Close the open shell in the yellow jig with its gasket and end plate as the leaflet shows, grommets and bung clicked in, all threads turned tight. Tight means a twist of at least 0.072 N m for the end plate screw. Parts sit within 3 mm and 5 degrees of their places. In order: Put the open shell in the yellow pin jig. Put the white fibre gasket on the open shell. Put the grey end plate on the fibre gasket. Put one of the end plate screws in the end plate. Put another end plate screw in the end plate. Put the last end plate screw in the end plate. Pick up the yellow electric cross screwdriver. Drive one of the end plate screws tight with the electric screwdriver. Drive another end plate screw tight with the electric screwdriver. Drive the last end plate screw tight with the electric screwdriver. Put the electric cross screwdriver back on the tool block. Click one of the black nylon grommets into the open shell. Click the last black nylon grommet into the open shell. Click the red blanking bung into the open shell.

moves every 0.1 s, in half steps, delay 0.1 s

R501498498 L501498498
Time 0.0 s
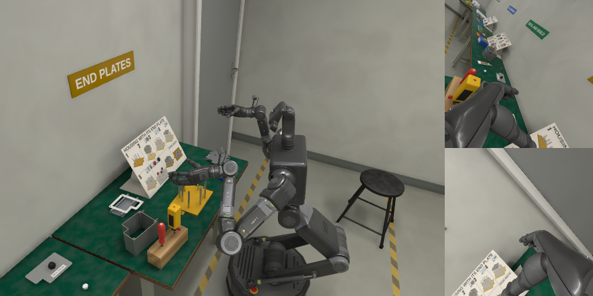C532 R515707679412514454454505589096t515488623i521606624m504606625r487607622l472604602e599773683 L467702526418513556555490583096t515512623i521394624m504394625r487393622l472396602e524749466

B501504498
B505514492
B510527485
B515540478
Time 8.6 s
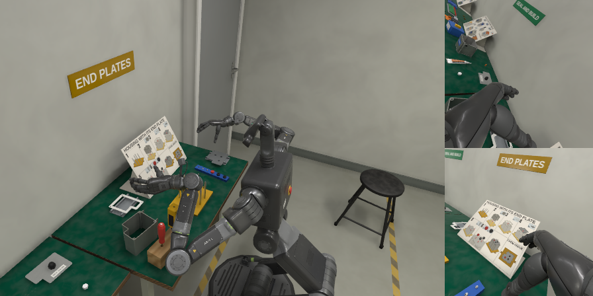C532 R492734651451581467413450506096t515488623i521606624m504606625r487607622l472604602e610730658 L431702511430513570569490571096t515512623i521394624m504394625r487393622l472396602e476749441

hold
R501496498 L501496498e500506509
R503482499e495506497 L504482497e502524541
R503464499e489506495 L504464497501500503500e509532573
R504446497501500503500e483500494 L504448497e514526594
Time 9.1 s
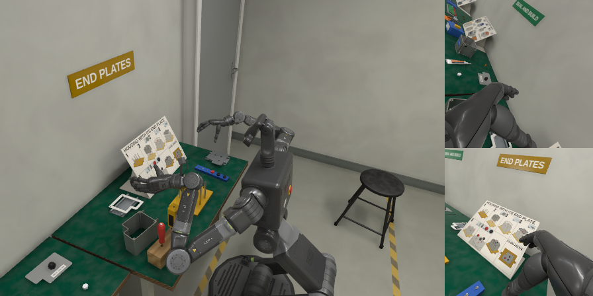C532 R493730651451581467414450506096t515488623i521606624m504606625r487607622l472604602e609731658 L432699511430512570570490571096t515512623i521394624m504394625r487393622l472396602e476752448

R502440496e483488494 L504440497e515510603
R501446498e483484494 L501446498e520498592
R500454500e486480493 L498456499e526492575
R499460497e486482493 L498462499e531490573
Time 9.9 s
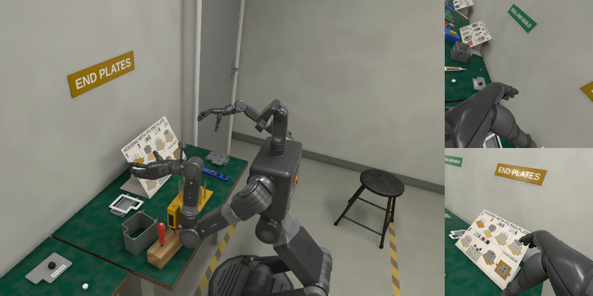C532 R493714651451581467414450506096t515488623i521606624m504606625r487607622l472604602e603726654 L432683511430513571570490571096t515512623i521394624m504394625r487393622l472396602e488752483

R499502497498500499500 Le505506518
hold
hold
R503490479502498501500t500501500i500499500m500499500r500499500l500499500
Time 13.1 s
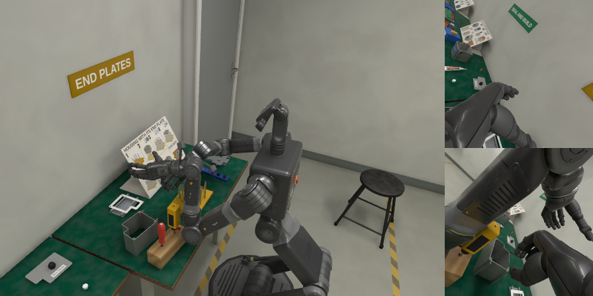C532 R455725511457588481447458427027t515526625i521568625m504568625r488568622l472570609e515725605 L431683511430513570569489571096t515512623i521394624m504394625r487393622l472396602e488753485

R431572451507484508500e481470471
R433576465506484510500e478450485
R439572479505486509500e479444488
R453558491504490506500e484456488
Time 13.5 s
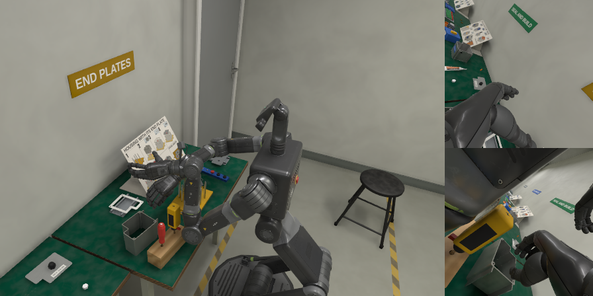C532 R443739502455587481456460419027t515526625i521568625m504568625r488568622l472570609e512719600 L431683511430513570569489571096t515512623i521394624m504394625r487393622l472396602e488753485

R469534500502494505500e490476488
R485518504
hold
R502498501
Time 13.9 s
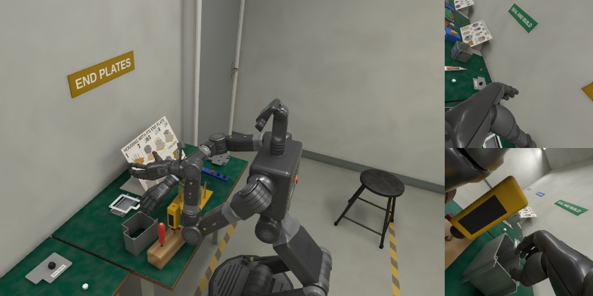C532 R437746502453586481461460417027t515526625i521568625m504568625r488568622l472570609e510713598 L431683511430513570569489571096t515512623i521394624m504394625r487393622l472396602e488753485

hold
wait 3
R505498504
hold
hold
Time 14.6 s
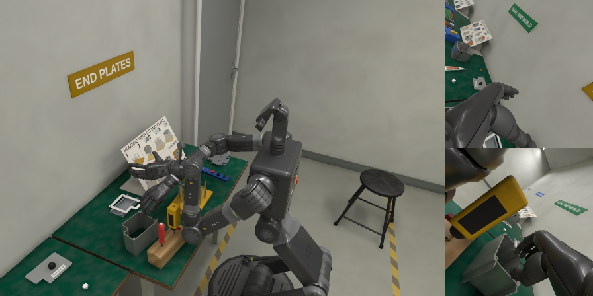C532 R437746502453586481461460417027t515526625i521568625m504568625r488568622l472570609e510713598 L431683511430513570569489571096t515512623i521394624m504394625r487393622l472396602e488753485

hold
R502510501
R502526501
R503544504
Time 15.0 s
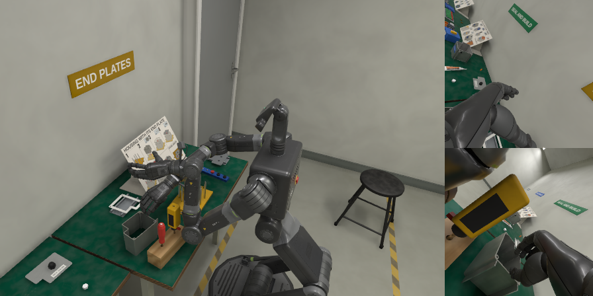C532 R437748502453586481461460417027t515526625i521568625m504568625r488568622l472570609e510715598 L431683511430513570569489571096t515512623i521394624m504394625r487393622l472396602e488753485

R503550504
R501552503
R502550501
R503542499
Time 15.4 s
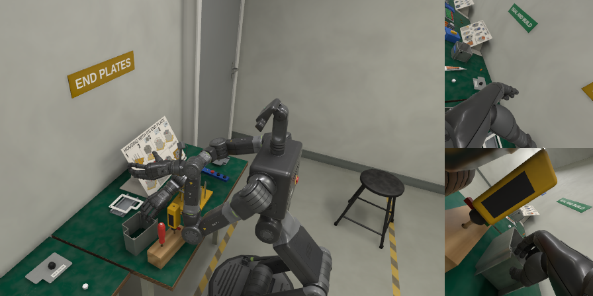C532 R437758502453586481461460417027t515526625i521568625m504568625r488568622l472570609e511720597 L431683511430513570569489571096t515512623i521394624m504394625r487393622l472396602e488753485

R504530502
R504512502
R501502503
R502498501
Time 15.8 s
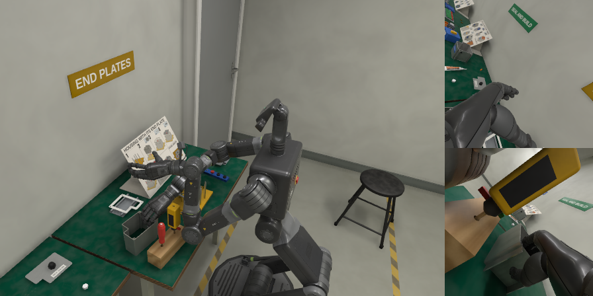C532 R437763502453586481461460417027t515526625i521568625m504568625r488568622l472570609e513724596 L431683511430513570569489571096t515512623i521394624m504394625r487393622l472396602e488753485

Rt500504500i500498500m500498500r500497500l500497500
Rt500506500i500496500m500496500r500495500l500495500
Ri500496500m500496500r500495500l500495500
Rt500505500i500495500m500496500r500495500l500495500
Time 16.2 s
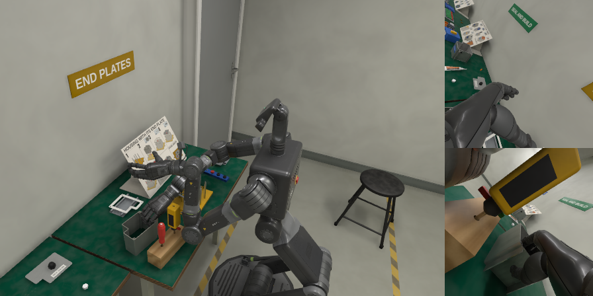C532 R437763502453586481461460417018t515531625i521564625m504564625r488563622l472565609e512724596 L431683511430513570569489571096t515512623i521394624m504394625r487393622l472396602e488753485

Rt500505500i500495500m500496500r500495500l500495500
Rt500505500i500495500m500496500r500495500l500495500
Rt500505500i500495500m500496500r500494500l500495500
Rt500501500i500495500m500496500r500494500l500495500
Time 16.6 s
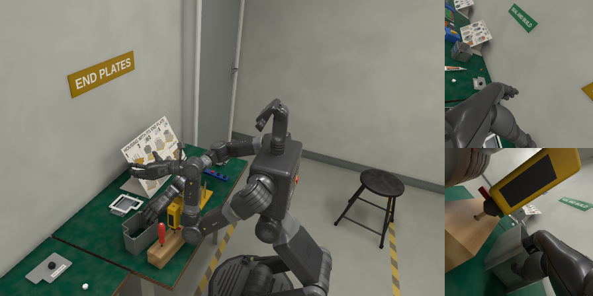C532 R437763502453586481461460417008t515536625i521558625m504560625r488557622l472560609e512724596 L431683511430513570569489571096t515512623i521394624m504394625r487393622l472396602e488753485

Ri500495500m500495500r500494500l501500500
Rt500500499i500495500m500495500
Ri500495500m500495500r500500499
R504498502498500499500t500502499i500498499m500498500r500498499l500499500
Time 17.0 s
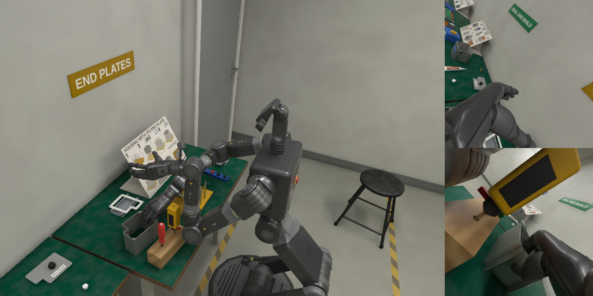C532 R437763502453586481461460417005t515535625i521555626m504554625r487553623l473560609e512724596 L431683511430513570569489571096t515512623i521394624m504394625r487393622l472396602e488753485

Rt500509498i500495498
Rt501515496i499493497m500500499
Rt502518494i499493497m500498498r501496498l500498499
Rt501512496i500495498m500499499
hold
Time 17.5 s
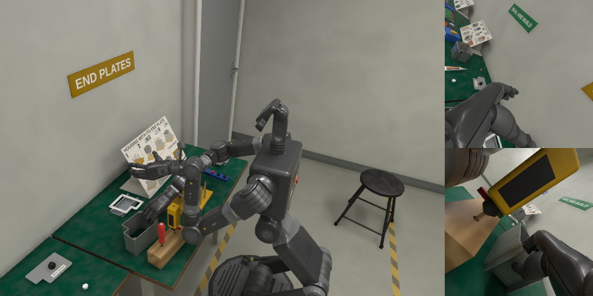C532 R437763502454587480460460417000t515537624i521552625m504553624r487553622l472559609e512724596 L431683511430513570569489571096t515512623i521394624m504394625r487393622l472396602e488753485

Rt501513495i500495498
Rt501515495i499494498m500498499l500499500
Rt501511497i499496499m500499500
Rt501513496i500495498m500499499 L504498497496502500500e495498482
Rt501515495i500493497 L503498493491508500500e489492455
R502498501t501513495i500494498 L502498487485516499500e486488438
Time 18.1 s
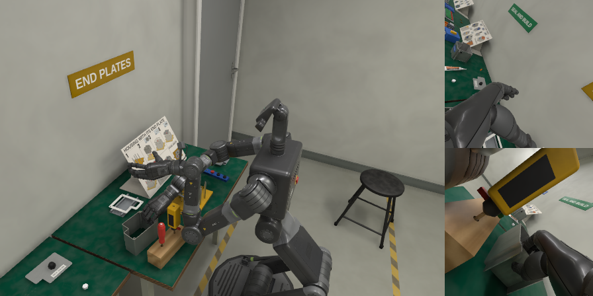C532 R437763502454587480460460417001t515537624i521552625m504553624r487553622l472559609e512723596 L431684510431514571570491571096t515512623i521394624m504394625r487393622l472396602e487752481

Rt501511497i499496499m500499500 L502500481478522500500e488488438
L501504480473524500500e491490445
L502506481470526501500e497492447
Rt501513496i500495498l501499500 L502508483472526502500e500492449
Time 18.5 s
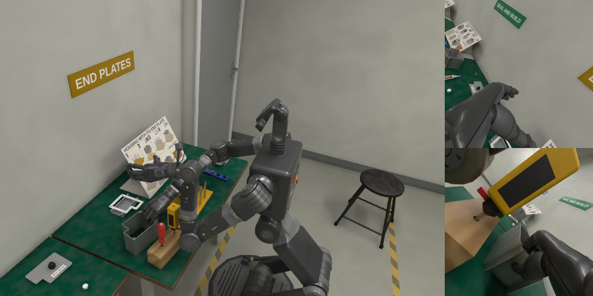C532 R437763502454587480460460417001t515537625i520553625m504553625r487553622l472558609e512723596 L431685507440524576579499562096t515512623i521394624m504394625r487393622l472396602e485750472

Rt501515494i500494497 L502510483474526503500
Rt502516494i500493497 L502510483473526505500
Ri500494498m500498499l500498499 L503508484474526507500
Rt501515495 L503510486473526509500
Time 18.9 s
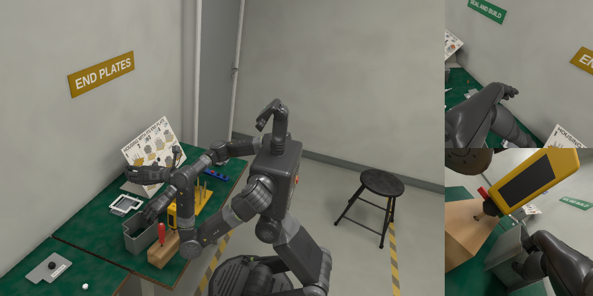C532 R437763502454587480460460417000t515537624i521552625m504553625r487553622l473559609e512723596 L432688503456540580589513543096t515512623i521394624m504394625r487393622l472396602e486749460

L502512487473526509500
L500512487475526510500
Rt501513495i499495498m501499499l500499500 L502512487475526510500
Rt501511497i499496499m501500500 L502512487476526513500
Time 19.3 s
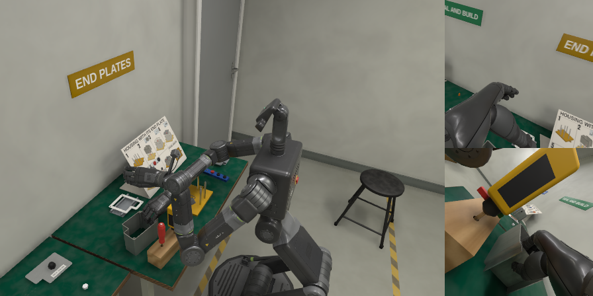C532 R437763502454587480460460417000t515537624i521552625m504553624r487553622l473558609e512723596 L432691501466551579594523525096t515512623i521394624m504394625r487393622l472396602e488748454

Rt501512496 L502512487476524513500
Rt501513495i500495498 L503512488478524514500
Rt501512496i500495498 L503514488477526515500
Rt501511496i500496498 L503514488479526516500
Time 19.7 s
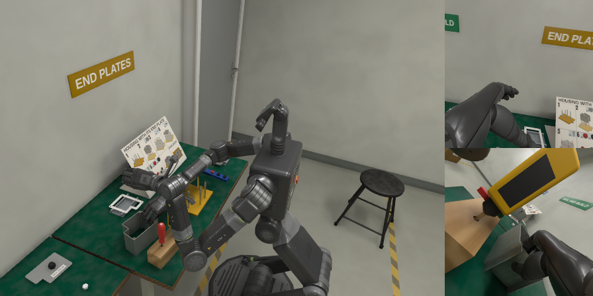C532 R437763502454587481460460417001t515537624i521552625m505553625r487553622l473558609e512723596 L432695498476562574594535500096t515512623i521394624m504394625r487393622l472396602e490747446

Rt501512496 L503514488481526517500
Rt501513496i500495499m500498499r501496498 L503514488480526519500
Rt501515495i500495498 L503514488481526520500
Ri500494498 L503512488481526520500
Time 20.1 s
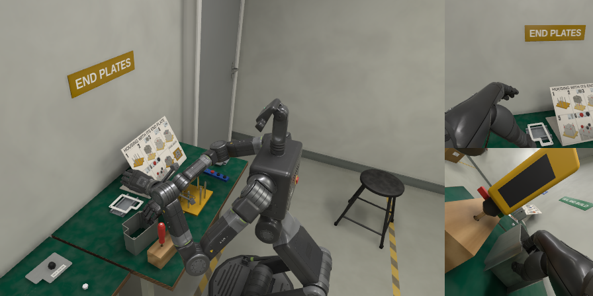C532 R437763502454586480460460417001t515537624i521552625m505553625r488553622l473558609e512723596 L432698495481569569588544480096t515512623i521394624m504394625r487393622l472396602e492746443

Rt501513496i500495498m500499499 L503514490483526521500
Rt501511496i500497499 L503514488482526523500
Rt501511497 L503514488484526523500
L505512489488522521500
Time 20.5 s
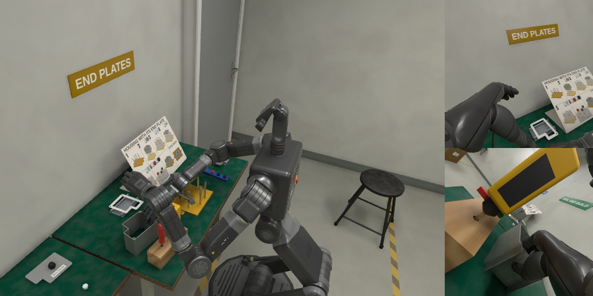C532 R437763502454587480460460417001t515537624i521552625m505553624r488553622l473558609e512723596 L433702492482576563573553457096t515512623i521394624m504394625r487393622l472396602e494746440

L504510491490518515500
Rt501513496i499496499 L504504495495512511500
Rt501514495i499495498
Rt501516494i499494497
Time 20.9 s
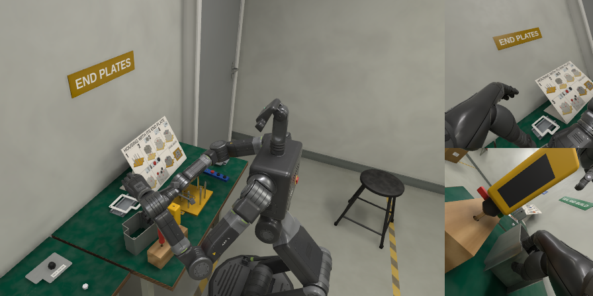C532 R437763502454587480460460417001t515537625i521553625m505553624r488553622l473558609e512723596 L433704490482578560562557446096t515512623i521394624m504394625r487393622l472396602e494746439

hold
Ri500495498m500498499
Rt501515495
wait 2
L506496501498500499500
hold
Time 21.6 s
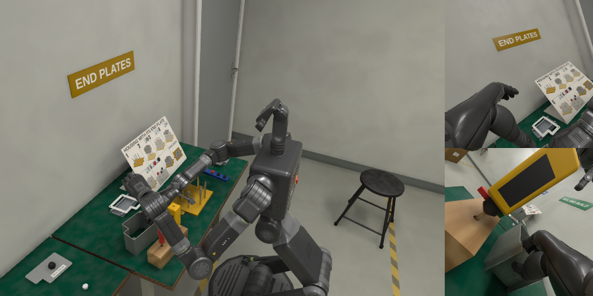C532 R437764502454587480460460417000t515538624i521552625m505553624r488553622l473559609e512723596 L433704490482578560562557446096t515512623i521394624m504394625r487393622l472396602e494746439

hold
hold
R503480499
R502462501
R501440503499500502500
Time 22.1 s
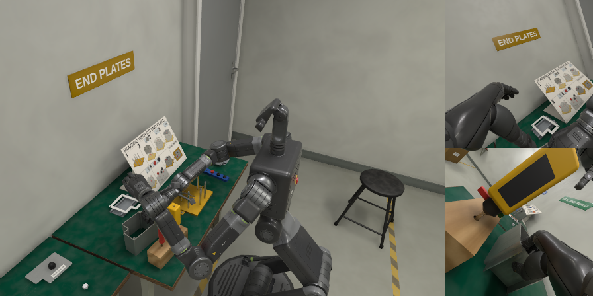C532 R437763502454587481460460417000t516538624i521553625m505553624r488553622l473558609e512723596 L433704490482578560562556445096t515512623i521394624m504394625r487393622l472396602e494746439

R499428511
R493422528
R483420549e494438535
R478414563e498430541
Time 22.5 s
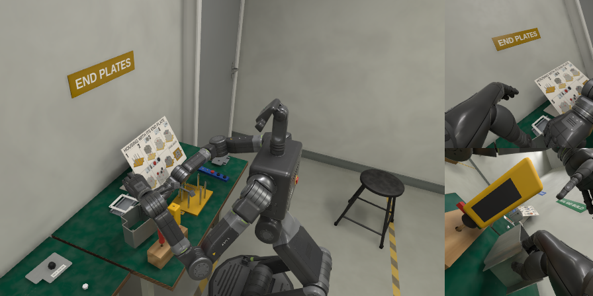C532 R436751504454587481460461417000t516537624i521553625m505553624r488553622l473558609e511716600 L433704490482578560562556446096t515512623i521394624m504394625r487393622l472396602e494746439

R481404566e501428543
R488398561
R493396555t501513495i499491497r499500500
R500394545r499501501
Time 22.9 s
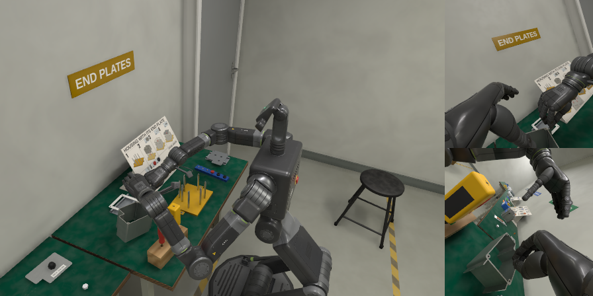C532 R432732517454586480461460417000t515544623i521553625m505552624r488549620l473557609e511702609 L433704490482578560562556445096t515512623i521394624m504394625r487393622l472396602e494746439

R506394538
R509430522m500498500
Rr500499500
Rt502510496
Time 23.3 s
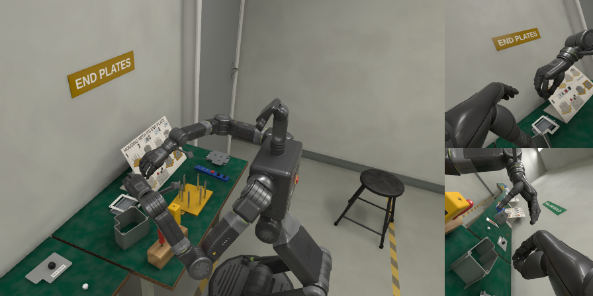C532 R433713524454586480461460417000t515544623i521552625m505552624r487550621l473557609e513692614 L433704490482578560562556446096t515512623i521394624m504394625r487393622l472396602e494746439

Rt502509496
R505492504t501506498i500494498m499500500
R512480512t501498500i500501500m500505501r500506501l499504500
R520462528t500488501i500511501m500510501r500512501l500508500
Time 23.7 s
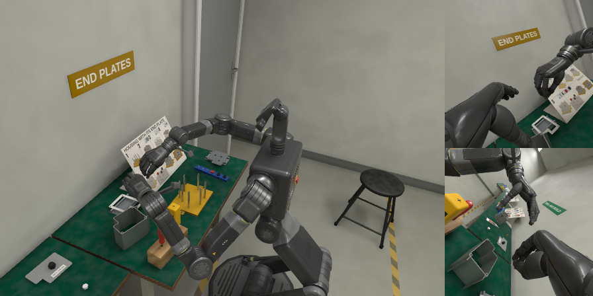C532 R433712525454586480461460417000t515543623i521552625m504552624r487550621l473557609e513691614 L433704490482578560562556446096t515512623i521394624m504394625r487393622l472396602e494746439

R531446546500502500500t500483502i501515501m500514501r500516501l500508500
R543434563500504500500t500486501i500513500m500511500r500511500l500509500
R550430575500504500500r500507500
R554434582t500498500i499502499l500503500e550468567
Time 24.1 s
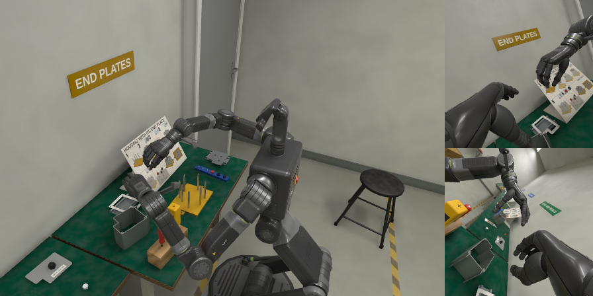C532 R439702534453586481459460418024t515527624i521567626m504566625r487566622l472568609e519686625 L433704490482578560562556446096t515512623i521394624m504394625r487393622l472396602e494746439

R556438585500502500500
R560442587500504500500
R560446587
R560450591501504498500
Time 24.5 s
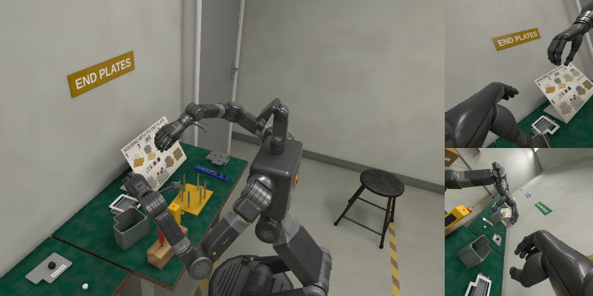C532 R448691549452586482458459419026t515526624i521568625m504567625r487568622l473570609e528683635 L433704490482578560562556446096t515512623i521394624m504394625r487393622l472396602e494746439

R560454591
R562458592501502498500e572494553
R563464595500502500500e576500550
R553476588500504500500e568508542
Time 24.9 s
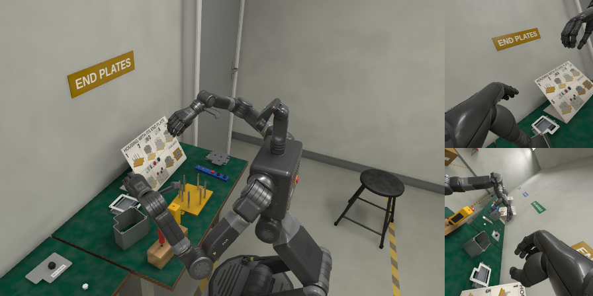C532 R460682567452586483456460420026t515526624i521568625m504567625r487568622l473570609e541682647 L433704490482578560562556446096t515512623i521394624m504394625r487393622l472396602e494746439

R519500561e536512522
R477526524501504498500
R439546488
R421556462
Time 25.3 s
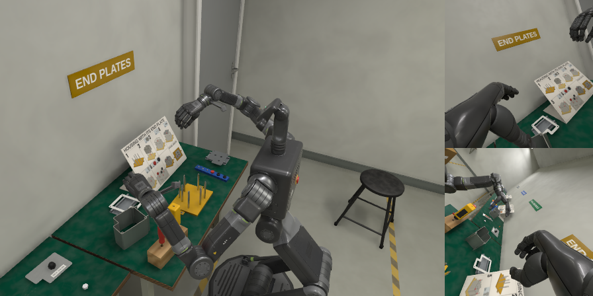C532 R463683580452586485454460421026t515526624i521568625m504567625r487568622l473570609e547684651 L434704490482578560562556445096t515512623i521394624m504394625r487393622l472396602e494746439

R418564449502502501500
R422566444502504501500
R430568442
R437568438e443520452
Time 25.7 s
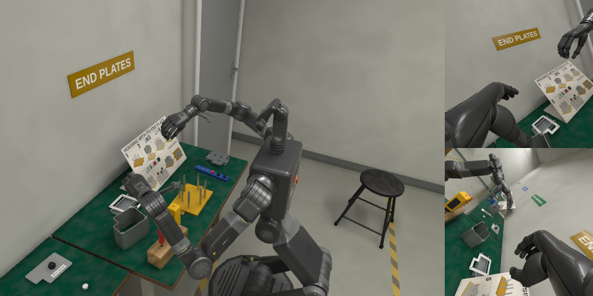C532 R446696570452587486452461421026t515526624i521568625m504567625r487568622l473570609e534689642 L433704490482578560562556445096t515512623i521394624m504394625r487393622l472396602e494746439

R442572432499502502500e445520449
R447570430
R454574424499502502500
R460574423
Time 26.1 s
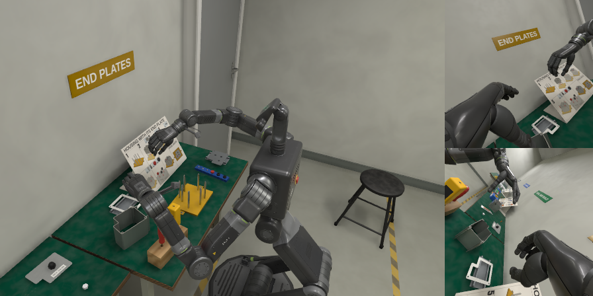C532 R434710556452587486452461422026t515526624i521568625m504567625r487568622l473570609e523694631 L433704490482578560562556446096t515512623i521394624m504394625r487393622l472396602e494746439

R466572419
R472570415499502502500
R481568411e462530432
R487568407e467530431
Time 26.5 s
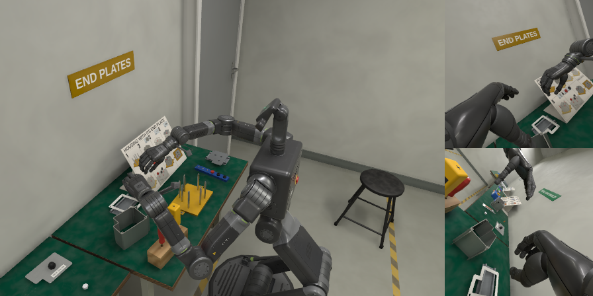C532 R428724541452587487451461422026t515526624i521568625m504567625r487568622l473570609e517699622 L433704490482578560562556445096t515512623i521394624m504394625r487393622l472396602e494746439

R492564407
R497560405
R503556406
R507544417499498502500
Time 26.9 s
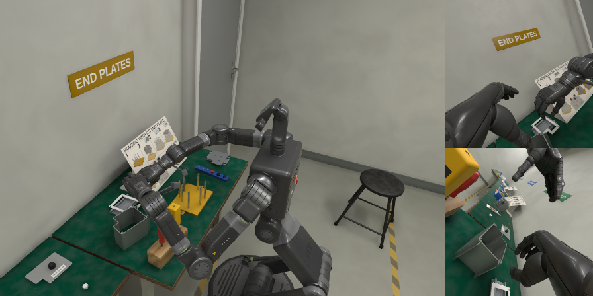C532 R425738522452587487451461422026t515526624i521568625m504567625r487568622l473570609e511706607 L433704490482578560562556445096t515512623i521394624m504394625r487393622l472396602e494746439

R508532437
R508518461
R506508483
hold
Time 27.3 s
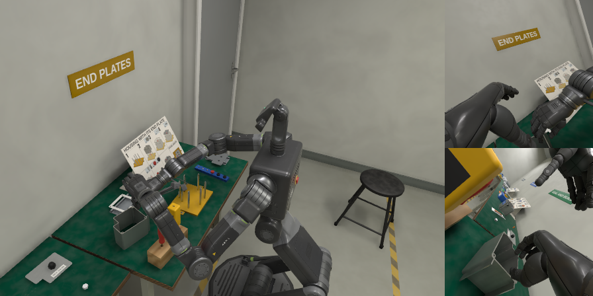C532 R426745508451586486452460422026t515526624i521568625m504567625r487568622l473570609e509712596 L433704490482578560562556446096t515512623i521394624m504394625r487393622l472396602e494746439

hold
R502496501
hold
R503508499
R503522499
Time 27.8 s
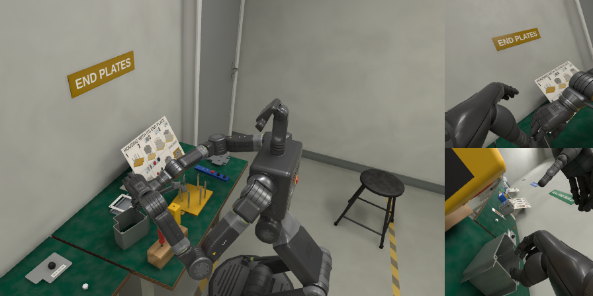C532 R426746508451586486452460422026t515526624i521568625m504567625r487568622l473570609e509713596 L433704490482578560562556446096t515512623i521394624m504394625r487393622l472396602e494746439

R504540502498500499500
R504548502
R504554502
R502552501
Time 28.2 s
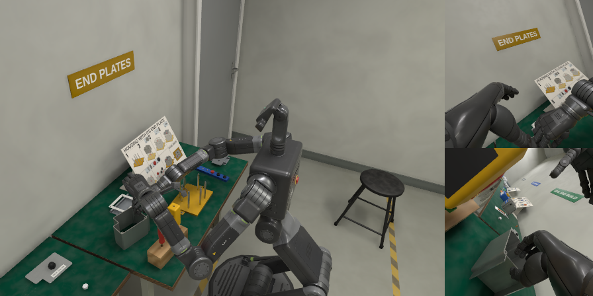C532 R426754508452586485452460422026t515526624i521568625m504567625r487568622l473570609e510717595 L433704490482578560562556446096t515512623i521394624m504394625r487393622l472396602e494746439

R502544501
R504534502
R504518502
hold
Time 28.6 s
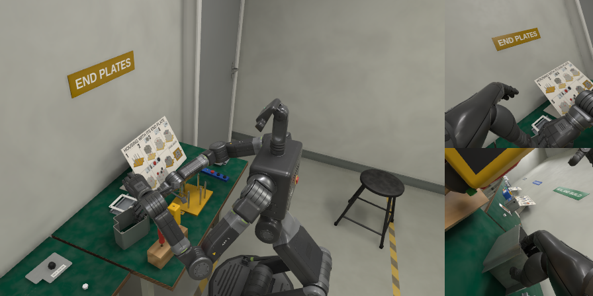C532 R426763507452586485452460422026t515526624i521568625m504567625r487568622l473570609e512723593 L433704490482578560562556446096t515512623i521394624m504394625r487393622l472396602e494746439

R502498501
Rt500501500r500498499l500499500
Rt500505500i500496500m500496500r500494499l500495500
hold
Rt500505500i500496500m500496500r500495500l500495500
Rt500504500i500496500m500496500r500496500l500495500
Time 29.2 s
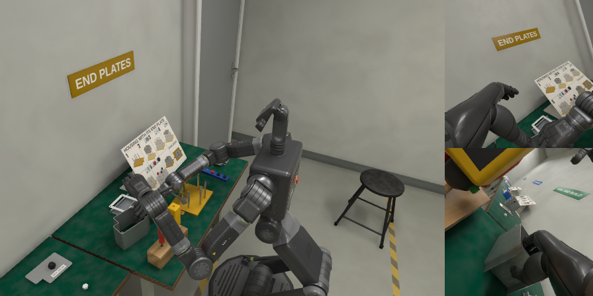C532 R426763507452586485452460422018t515531624i521564625m504564625r487563621l473565609e512723593 L433704490482578560562556446096t515512623i521394624m504394625r487393622l472396602e494746439

Rt500504500i500496500m500496500r500496500l500495500
Rt500504500i500496500m500496500r500496500l500495500
Rt500504500i500496500m500496500r500496500l500495500
Rt500499500i500496500m500496500r500496500l500495500
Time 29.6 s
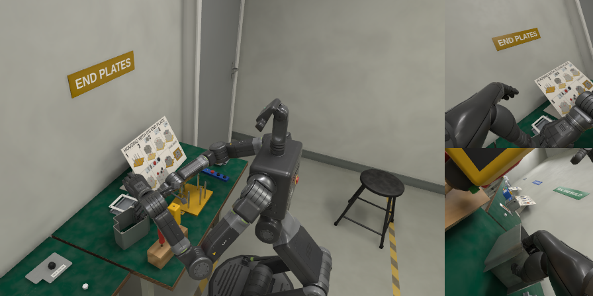C532 R426763507452586485452460422011t515534624i521560625m504560625r487558621l472560609e512723593 L433704490482578560562556446096t515512623i521394624m504394625r487393622l472396602e494746439

Rt500499500i500496500m500495500r500495500l501500500
Ri500496500m500495500r500495500l500501500
Ri500495500m500495500
Ri500495500r501500500
